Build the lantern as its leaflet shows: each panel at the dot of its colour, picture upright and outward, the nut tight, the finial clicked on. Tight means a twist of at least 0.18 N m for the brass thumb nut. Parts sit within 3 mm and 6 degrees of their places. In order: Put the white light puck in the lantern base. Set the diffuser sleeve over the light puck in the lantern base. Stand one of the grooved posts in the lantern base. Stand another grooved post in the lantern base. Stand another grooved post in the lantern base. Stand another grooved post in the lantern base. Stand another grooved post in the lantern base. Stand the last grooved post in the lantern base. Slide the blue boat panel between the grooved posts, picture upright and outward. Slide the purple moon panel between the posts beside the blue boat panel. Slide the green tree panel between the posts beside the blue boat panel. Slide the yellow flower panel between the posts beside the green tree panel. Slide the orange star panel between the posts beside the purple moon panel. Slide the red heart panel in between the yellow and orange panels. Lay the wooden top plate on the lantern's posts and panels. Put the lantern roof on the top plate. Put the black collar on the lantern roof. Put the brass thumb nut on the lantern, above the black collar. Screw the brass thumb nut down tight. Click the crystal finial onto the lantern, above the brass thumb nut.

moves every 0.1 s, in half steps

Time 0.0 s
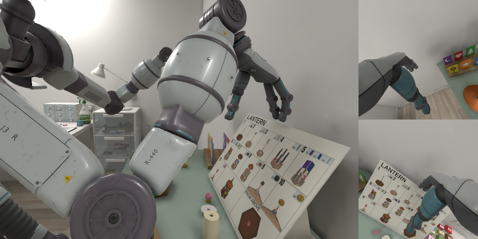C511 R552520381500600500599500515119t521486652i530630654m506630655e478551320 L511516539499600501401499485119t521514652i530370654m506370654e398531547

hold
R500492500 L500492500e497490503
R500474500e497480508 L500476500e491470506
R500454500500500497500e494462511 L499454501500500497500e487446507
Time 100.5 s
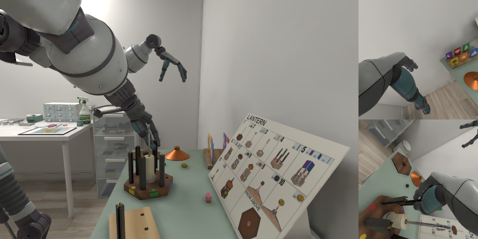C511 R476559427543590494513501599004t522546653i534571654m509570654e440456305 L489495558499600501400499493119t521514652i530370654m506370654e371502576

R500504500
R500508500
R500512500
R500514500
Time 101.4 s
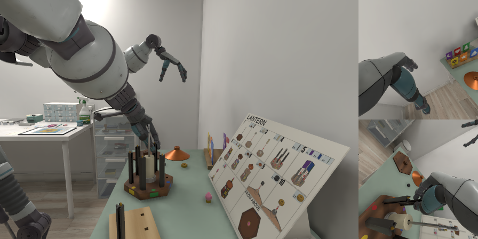C511 R476562427543590494513501599004t522546653i534571654m509570654e440458305 L489495559499600501400499493119t521514652i530370654m506370654e371502576

R500506500
R500514500t500511496i499494498m500494497
Rt500504499i500498500m500498499
Rt500499500i500501500m500501500
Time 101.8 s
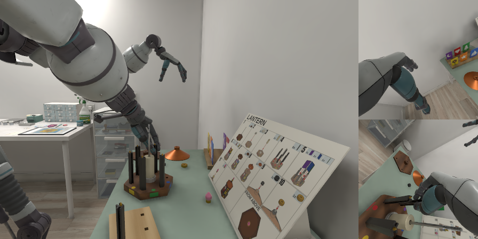C511 R476563427543590494513500599005t522545653i534571654m509570654e440460305 L489495558499600501400499493119t521514652i530370654m506370654e371502576

R500504500
Ri500501500m500501500
Rt500499500i500501500m500501500
Rt500497500i500503500m500503500
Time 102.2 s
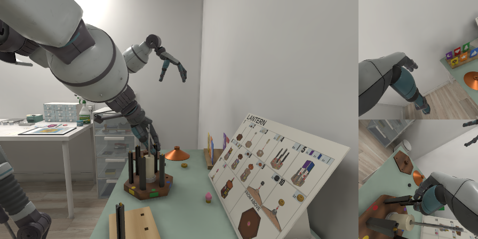C511 R476564427543590494513501599008t522544653i534572654m509572655e440460305 L489495558499600501400499493119t521514652i530370654m506370654e371502576

Rt501496500i500505500m500504500
Ri500503500
Rt500498500m500502500
R500496500m500501500
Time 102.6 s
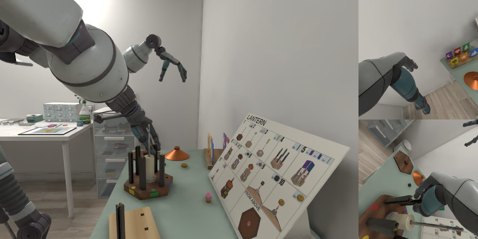C511 R476564427543590494513501599016t522540653i534576654m509576655e440460305 L489495558499600501400499493119t521514652i530370654m506370654e371502576

R500474500e503470503
R496448499e500452497
R483430494500504500500
R465432481499512501500
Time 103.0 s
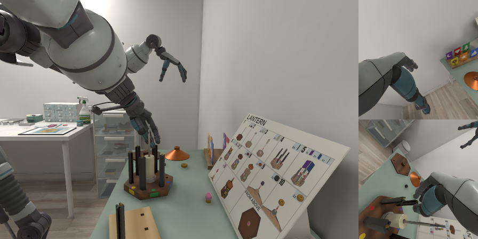C511 R475555427543590494514500599016t522540653i534576654m509576655e439453303 L489495559499600501400499493119t521514652i530370654m506370654e371502576

R441446463500522500500
R423470444499528499500e462516447
R426490422499532499500i500500501e452526437
R443494408499534499500e443522430
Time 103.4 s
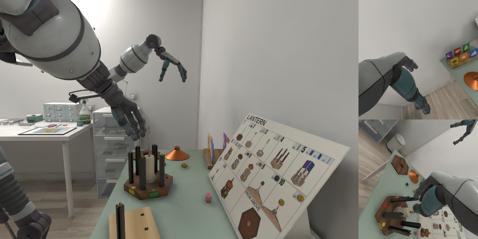C511 R461547416542590485531501595017t522540653i534576654m509576655e431454292 L489494559500600501400500493119t521514652i530370654m506370654e371502576

R460502396500534500500e433522423
R478502392500534500500e424514423
R498504387497534500500e421508426
R514500386497534500500e420500433
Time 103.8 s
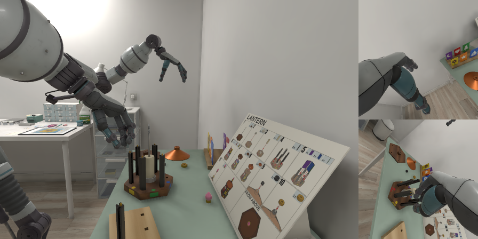C511 R455546393537590476553500585017t522539653i534576655m509576655e415457276 L489494558500600501400500493119t521514652i530370654m506370654e371502576

R521506387497534500500e423502439
R528502389499532499500e421500446
R533500391499532499500e425498453
R536502391499534499500e432498460
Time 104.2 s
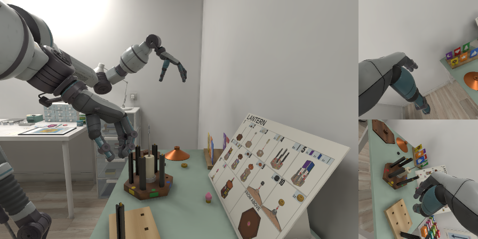C511 R459547370531590468572501570017t522539653i534576655m509576655e398457264 L489495558499600500400499493119t521514652i530370654m506370654e371503576

R538502393497534500500e439500467
R538502393497532500500e442498470
R541502396499532499500e449496474
R539508403499530499500
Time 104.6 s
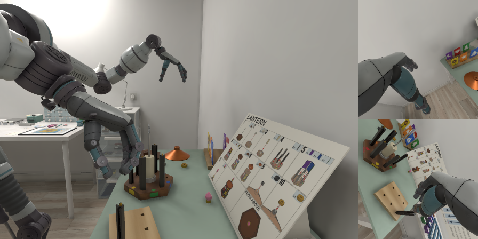C511 R467548347522589461586501551017t522539653i534576655m509576655e385457258 L489495558499600501400499493119t521514652i530370654m506370654e371502576

R527520431497522500500
R516532462499512501500
R506524486
R503510497
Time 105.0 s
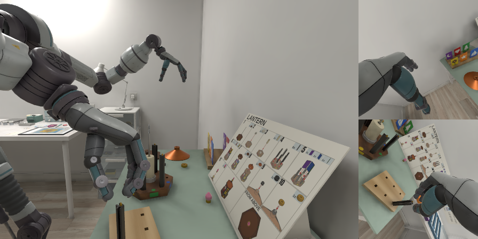C511 R470553336517589458591502541017t522539653i534576655m509576655e383458257 L489495558499600501400499493119t521514652i530370654m506370654e371502576

hold
hold
R499524501
R500548503500500497500
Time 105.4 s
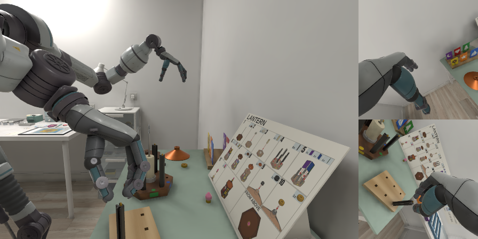C511 R470553337517589458591502541017t522539653i534576655m509576655e384459257 L489494559499600501400499493119t521514652i530370654m506370654e371502576

R501558501
R501548501e521510510
R500530500
R500510500500500500500
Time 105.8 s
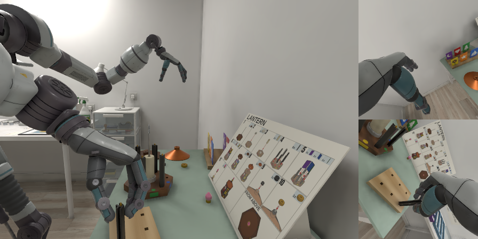C511 R471564337518589458591501541017t522539653i534576655m509576655e388461259 L489495558499600501400499493119t521514652i530370654m506370654e371503576

hold
Rt499502500i500497500m500498500
Rt499505500i500493500m500495500
Rt500505500m500495500
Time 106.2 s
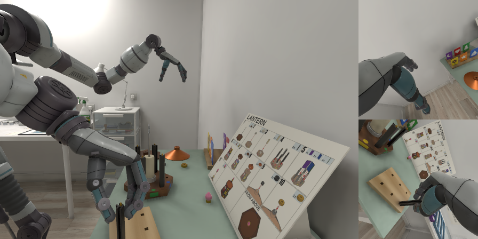C511 R470564337518589458591501541012t521541653i534573655m509574655e388461259 L489495558499600501400499493119t521514652i530370654m506370654e371502577

Rt500505500i499493499m500495500
Rt501500500i499498499m500494500
Rt501503499i499497499m500498499
Rt501511496i499495498m500497497
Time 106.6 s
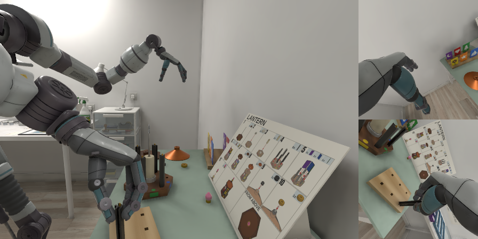C511 R470564337518589458591501541007t521542654i534569655m509569655e388461259 L489495559499600501400499493119t521514652i530370654m506370654e371502577

Rt501517495i499492498m499496497
Rt501517494i498491497m499494497
Rt502516495m499493497
hold
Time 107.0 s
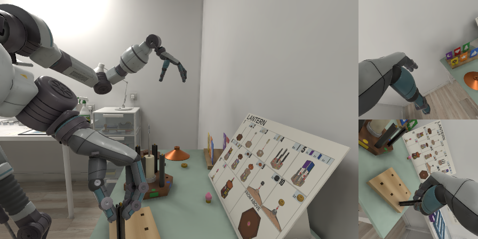C511 R470564337518589458591501541004t521545653i534569655m509570654e388461259 L489495559499600501400499493119t521514652i530370654m506370654e371502577

hold
R500476506
R503454517
R510442544
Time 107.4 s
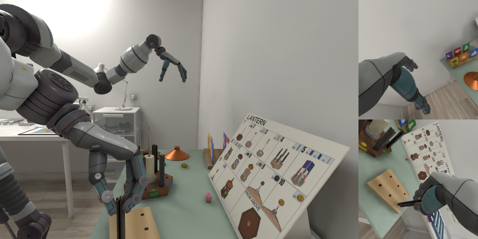C511 R471559338518589458591501541004t521545653i533569655m508570654e387460259 L489494558499600501400499493119t521514652i530370654m506370654e371502576

R514446571
R519446588500502500500e579484543
R519448594e586478550
R520448595e586476553
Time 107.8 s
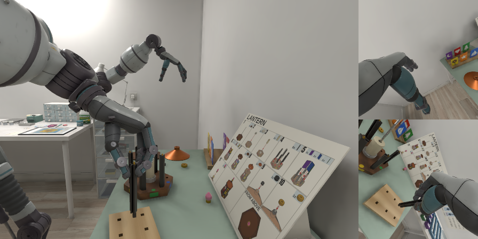C511 R474548355518589458591500541004t521545653i533569655m508570654e402457266 L489494559499600501400499493119t521514652i530370654m506370654e371502576

R518452595500500500500e586482562
R518450595e583478564
R519448594501500499500e579474569
R520448595e576474574
